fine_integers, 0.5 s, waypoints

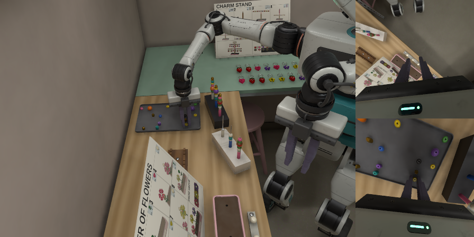R 340 -508 17, 0 0 -100, -76 65 0, 15. L 520 20 298, 0 0 -100, 0 100 0, 30. Base. Camera 1020 138 864, -53 -54 -66, -66 75 -9
34045,-50767,1705,-13075,28529,8,1472,51974,2010,29808,25,-31415,-45,3030,0,0,0

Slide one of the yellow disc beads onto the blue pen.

35260,-39279,14790,-13077,28529,9,0,51959,2036,29824,24,-31415,-44,3030,27,0,0
